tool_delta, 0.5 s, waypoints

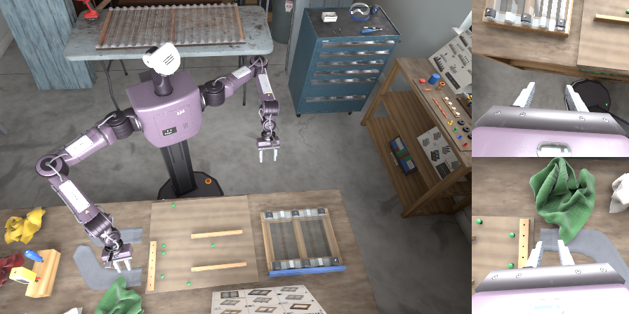R -460 1266 302, 7 93 -36, -98 -1 -22, 30. L 185 1200 834, 6 93 -37, -99 1 -13, 62. Base. Camera 1404, 1 82 58, 100 -2 0

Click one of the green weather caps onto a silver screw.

R515362564503487496500 L499499501500500500500 B500500500
